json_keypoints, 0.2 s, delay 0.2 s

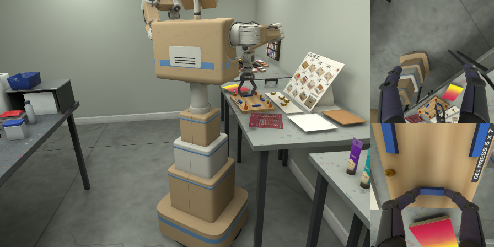R 373 -137 857, 0 0 -100, -63 78 0, 49, tips 0 -33 146, 0 32 146. L 392 429 1130, 0 0 -100, 99 -12 0, 126, tips 0 75 146, 0 -74 147. Base. Camera -1248 -781 1412, 75 53 -40, 56 -83 -6
{"right": {"points": [373.3, -137.0, 976.7, 394.8, -164.0, 856.7, 351.2, -110.4, 856.7], "thumb": [0.0, -33.2, 145.9], "index": [0.0, 32.4, 146.4]}, "left": {"points": [392.1, 428.6, 1250.2, 464.4, 420.0, 1130.0, 319.3, 437.1, 1130.3], "thumb": [0.0, 74.6, 146.0], "index": [0.0, -74.0, 146.6]}, "base": [0.0, 0.0, 0.000]}

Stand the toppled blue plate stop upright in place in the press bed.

{"right": {"points": [373.3, -136.9, 976.5, 398.5, -168.5, 856.6, 347.5, -105.9, 856.5], "thumb": [0.0, -39.0, 145.9], "index": [0.0, 38.2, 146.3]}, "left": {"points": [392.0, 428.5, 1250.2, 464.4, 420.0, 1130.1, 319.3, 437.1, 1130.3]}, "base": [0.0, -0.1, 0.000]}
